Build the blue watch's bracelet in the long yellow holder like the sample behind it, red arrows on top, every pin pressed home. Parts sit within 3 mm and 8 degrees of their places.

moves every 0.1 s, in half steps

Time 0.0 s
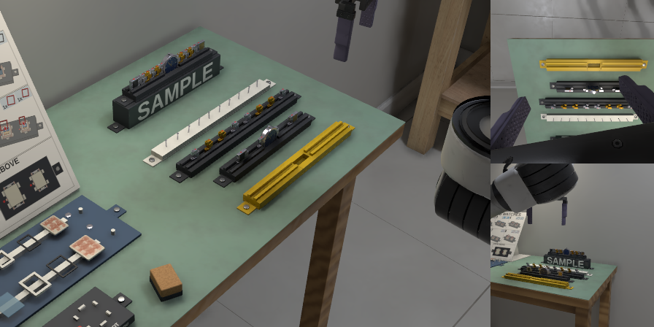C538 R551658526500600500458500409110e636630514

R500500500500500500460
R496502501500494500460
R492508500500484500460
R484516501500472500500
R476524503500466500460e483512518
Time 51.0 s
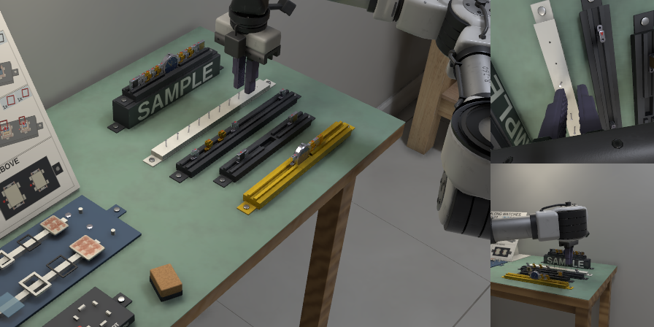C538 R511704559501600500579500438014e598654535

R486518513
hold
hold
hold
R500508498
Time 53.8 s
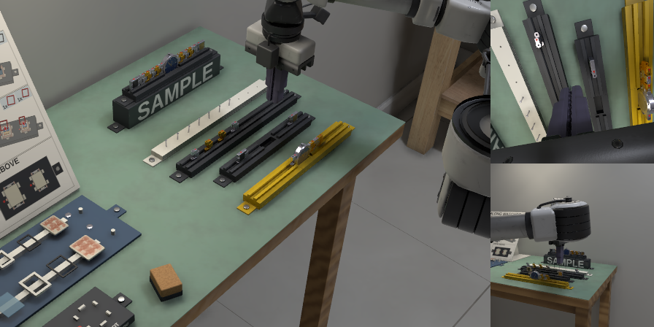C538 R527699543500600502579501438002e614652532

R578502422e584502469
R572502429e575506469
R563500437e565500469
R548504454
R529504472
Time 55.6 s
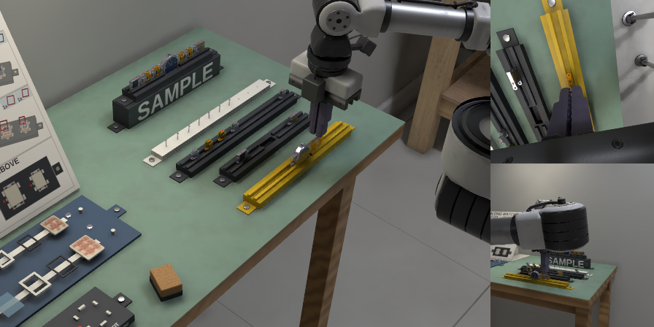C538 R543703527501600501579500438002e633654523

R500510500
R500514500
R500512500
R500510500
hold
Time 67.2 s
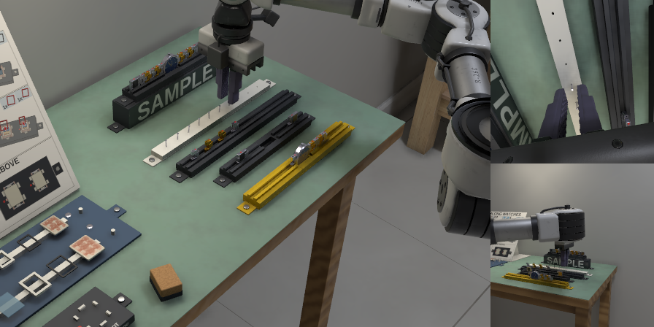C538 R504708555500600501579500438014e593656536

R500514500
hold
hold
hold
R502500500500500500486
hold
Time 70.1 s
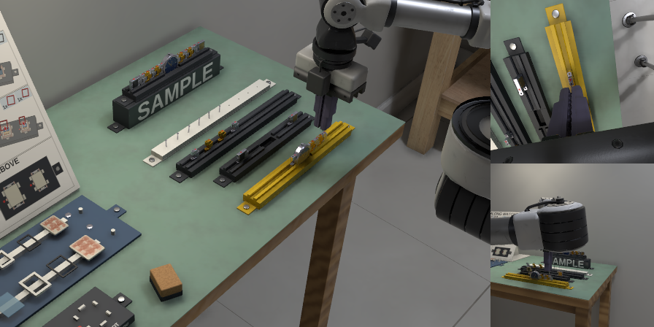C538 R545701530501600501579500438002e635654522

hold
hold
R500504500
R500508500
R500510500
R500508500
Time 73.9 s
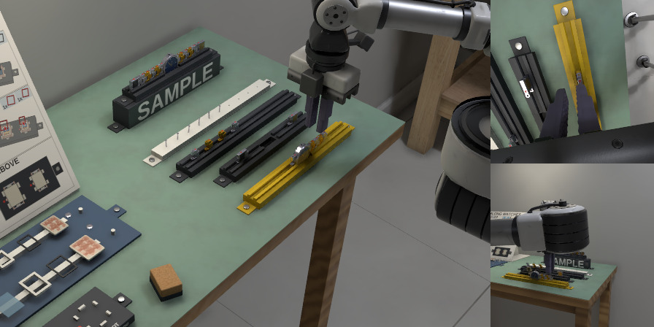C538 R542703532501600501579500438012e632655524

R469490549
R461498563e457490521
R466510554e463494517
R476516535e472506514
R489516516e487512507
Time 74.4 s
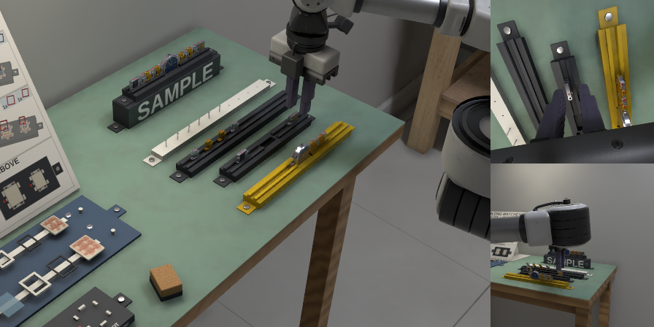C538 R535703544501600501579500438018e624654528

hold
hold
hold
hold
R500512500
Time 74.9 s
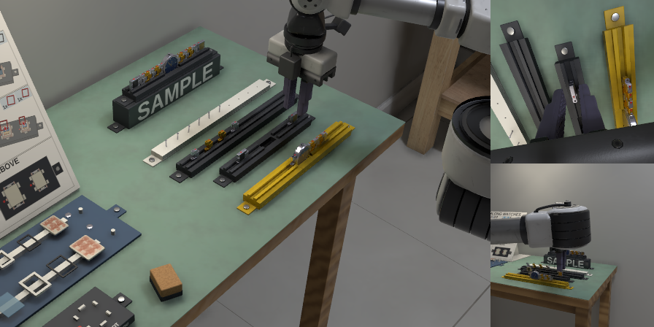C538 R534704545500600501579500438018e623655529

R500522500
R500526500
R500518500
R500510500
hold
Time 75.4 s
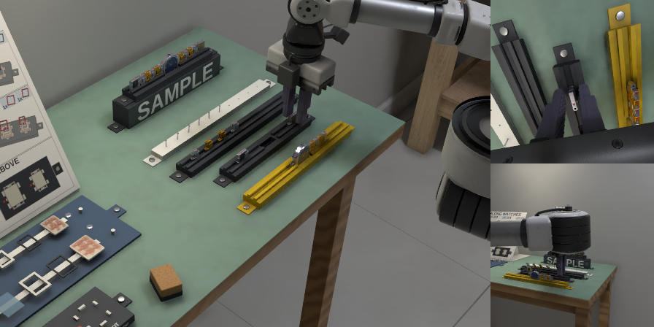C538 R534708545500600501579500438018e623658529

hold
R500500500500500500482
hold
hold
hold
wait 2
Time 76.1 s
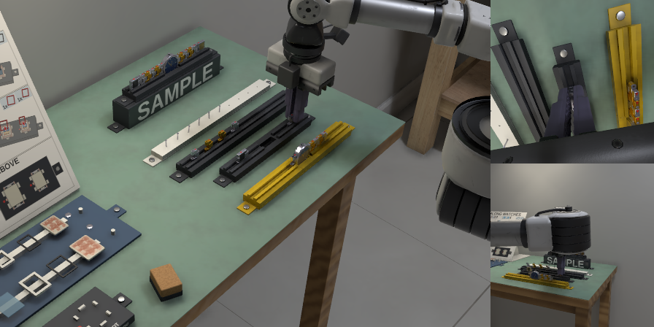C538 R534708545500600501579500438005e623658529

hold
hold
R500484500
R502470500
R511464496
R522472490e522478488
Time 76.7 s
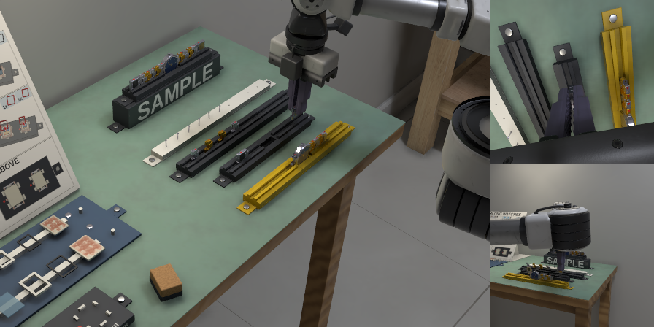C538 R536703544500600501579500438005e624656528

R542480484e537488481
R557488477e553494471
R562496476
R557502477
R541512482
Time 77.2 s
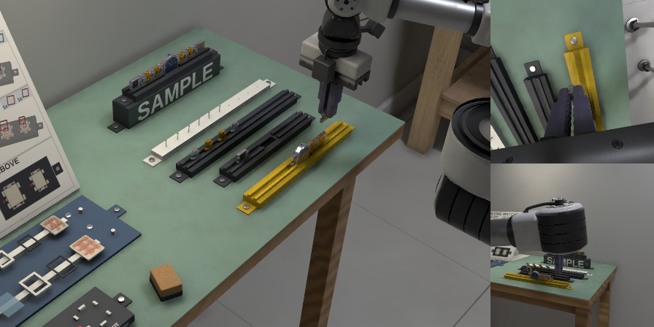C538 R549701539500600501579501438005e636655522

R526520489
R513516493
R504508499
R500502500
hold
hold
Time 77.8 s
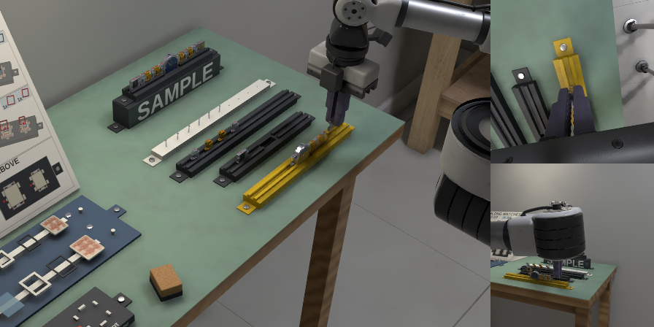C538 R551704538500600501579500438005e640657520

R500512500
R500526500
R500528500
R500518498e500504500
R495506495e496496503
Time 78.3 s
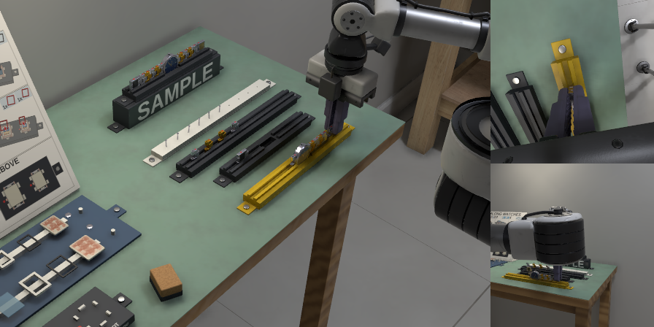C538 R551709538500600501579500438005e640659520

R492500491e496492503
R492500489
R494502491
R495500495
hold
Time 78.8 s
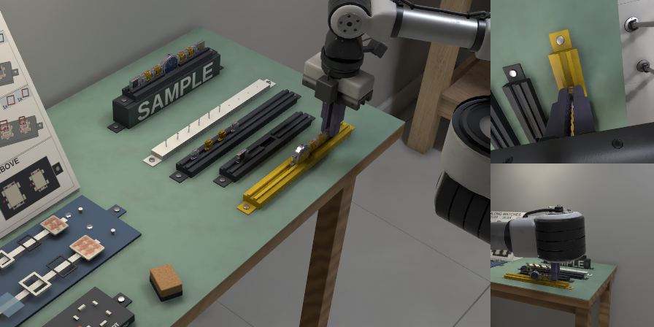C538 R550709536500600501579500438005e639658520

hold
hold
R500500500500500500510
R500500500500500500509
hold
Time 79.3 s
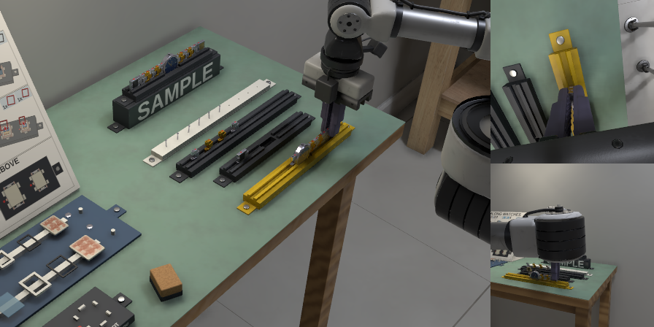C538 R550709536501600501579500438010e639658520

hold
hold
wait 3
R500482500
R498466500
R483466505
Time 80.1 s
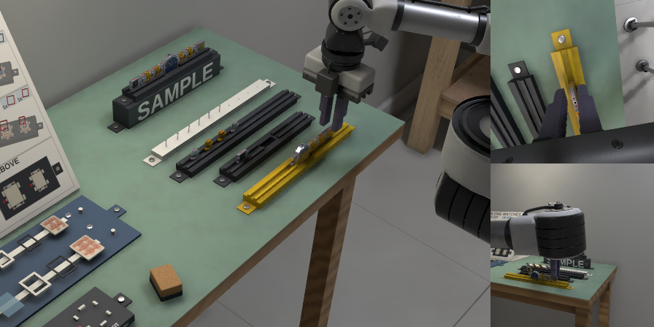C538 R549704536501600501579500438014e638657520

R463482509
R434494519
R411498525e415486543
R394500529e399488546
R388500532e392488541
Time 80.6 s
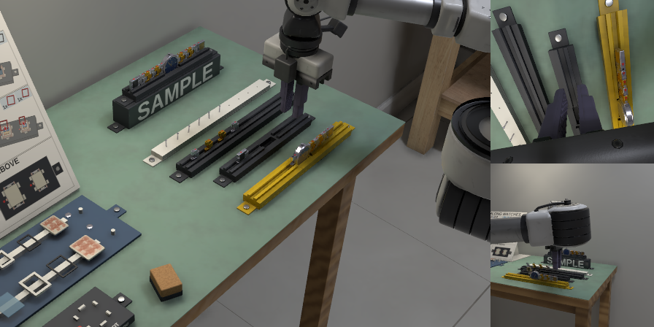C538 R530703541501600501579500438014e622654529

R386500532e391496536
R388502532e389500528
R394504529e398502520
R407510526e409500512
R432516519
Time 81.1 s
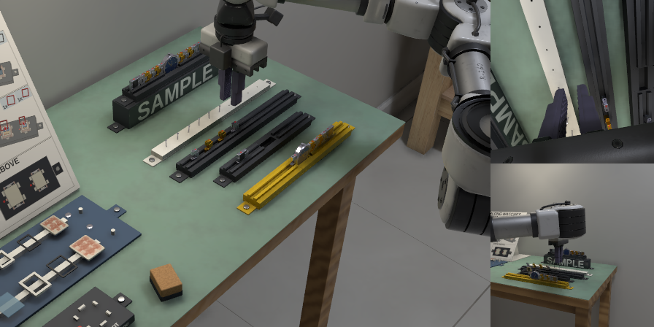C538 R504704548501600501579500438014e595653536

R460522512
R483516507
R494508503
hold
hold
R500508500
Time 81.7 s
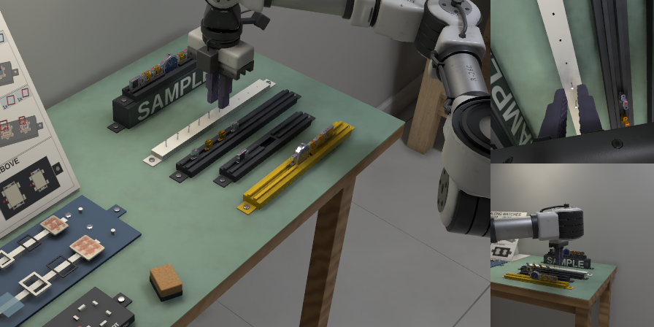C538 R500706550500600501579500438014e590655536

R500516500
R500520500
R500516500
hold
R502504500
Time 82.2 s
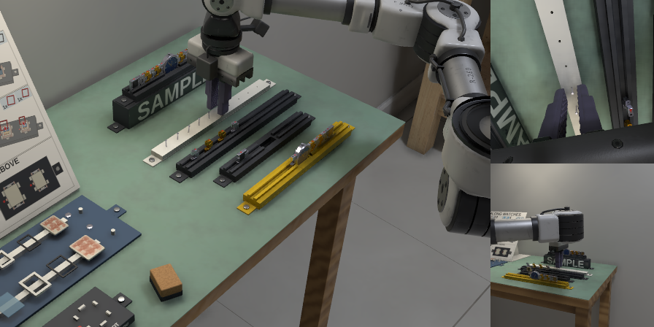C538 R500710550500600501579501438014e590657536

hold
R500500500500500500486
hold
hold
hold
hold
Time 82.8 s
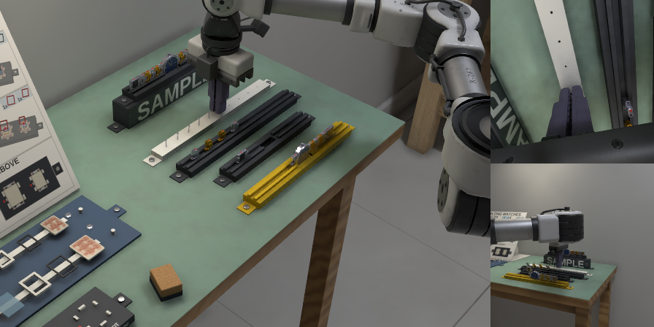C538 R500710550500600501579501438002e590657536

hold
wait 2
R500480500
R504462499
R515456495
R532466488e530476496
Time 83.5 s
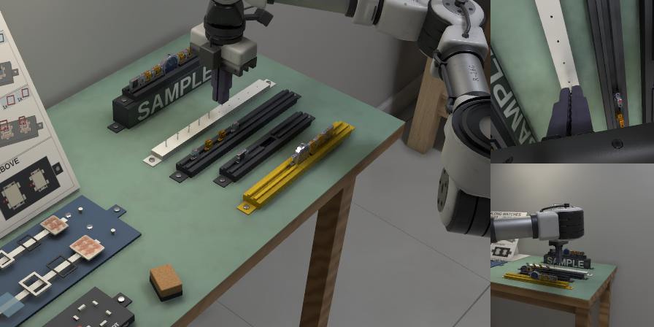C538 R502703549500600501579501438002e591655536

R561474476
R585476467
R601484462e602494482
R606494459e603498476
R608500459e606504469
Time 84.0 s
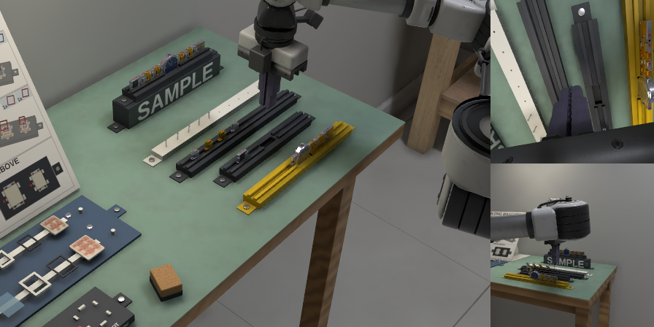C538 R524700540500600502579501438002e612652532

R606502459e605508463
R599500462e598504458
R587502467
R564504475
R540506484
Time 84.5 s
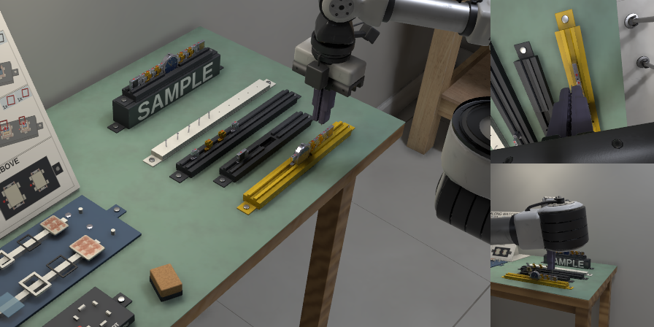C538 R545700532500600501579501438002e634654523

R517508493
R506508499
hold
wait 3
R500502500
R500504500
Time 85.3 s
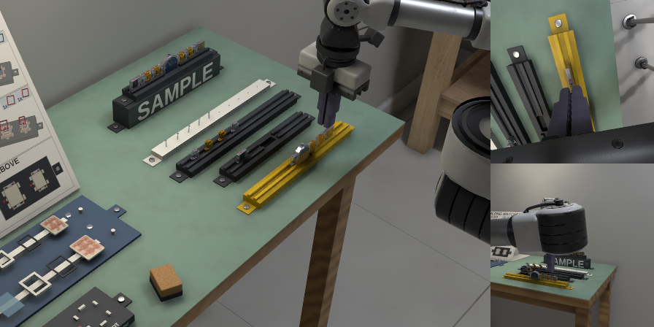C538 R547701532501600501579500438002e636655522

R500506500
R500506500
R500506500
R500504500
hold
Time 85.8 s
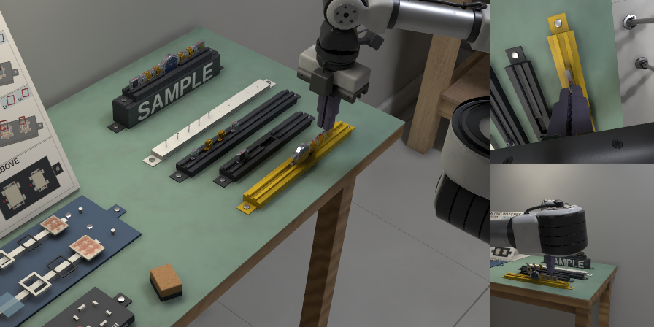C538 R547703532501600501579500438002e636656522

hold
R500506500
R500510500
R500514500
R500512500
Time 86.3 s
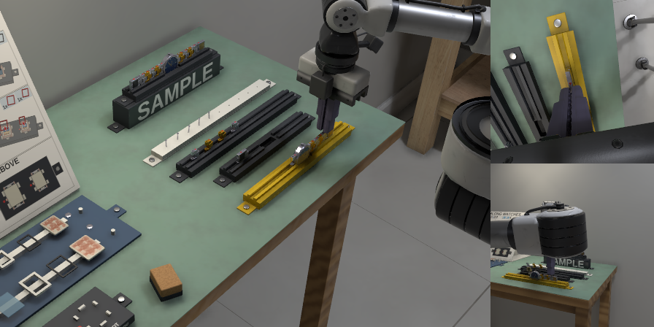C538 R547705532501600501579500438002e636657522

R500510500
hold
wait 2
R500500500500500500510
hold
hold
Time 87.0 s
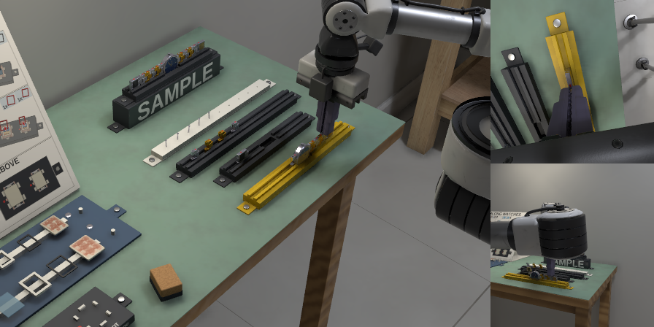C538 R547705532501600501579500438002e636657522

hold
hold
hold
R498494500
R496482503
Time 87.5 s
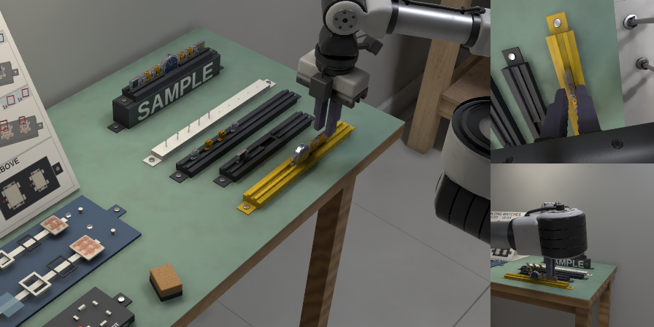C538 R547705532501600501579500438012e636657522

R493480505
R489488508e487488507
R489500506e491494506
R495508505e494500503
R498514502e502504500
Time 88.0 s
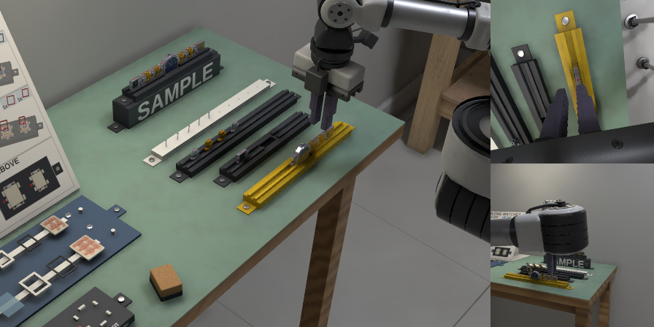C538 R545703534501600501579500438012e634656523

R500516500
R500520500
R500524500
R498522500
R500518498
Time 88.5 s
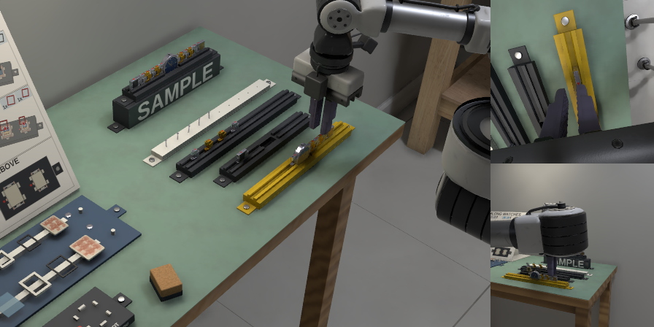C538 R545706534501600501579500438012e634657523

hold
hold
R500496500
R496480499498500500506
R484474499
R468478494
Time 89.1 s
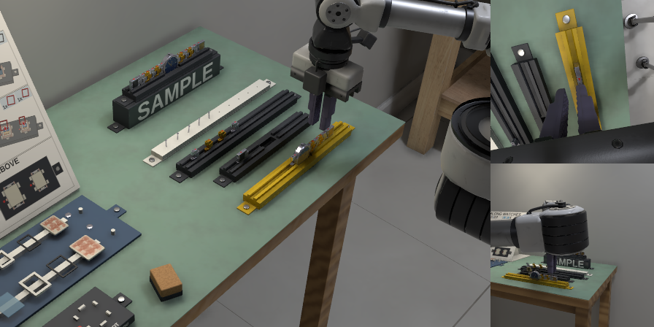C538 R544703533501600501579500438012e633656524

R445490490
R422496487e429486534
R407500485e409482536
R401500485e403482533
R399500485
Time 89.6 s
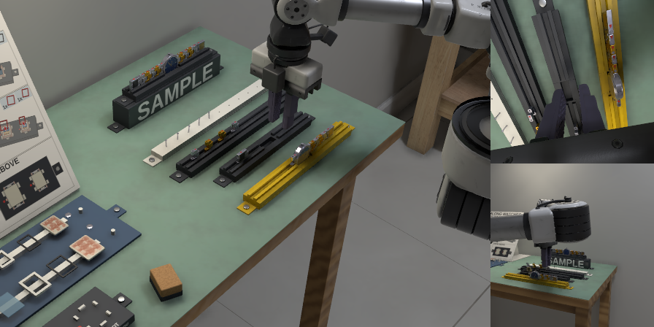C538 R525701530501600500579499438018e615652531

R399498485
R407502485
R420502485
R443510491
R464516495e466502503
